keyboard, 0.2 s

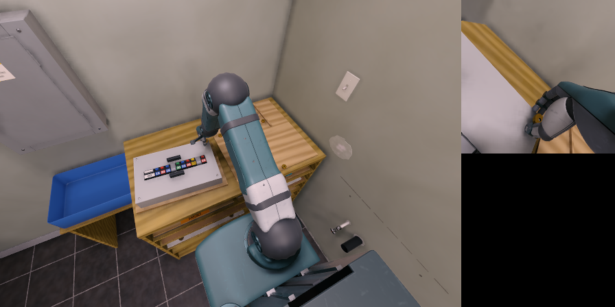R -147 772 646, 1 100 1, -42 0 91, 27, tips 16 27 125, 21 67 126, 4 70 126. Base. Head -24 54. Camera 870, 0 81 59, 100 0 0

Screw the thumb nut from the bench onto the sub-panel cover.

> d18 w17 l2 x2 thumb -1 0 0
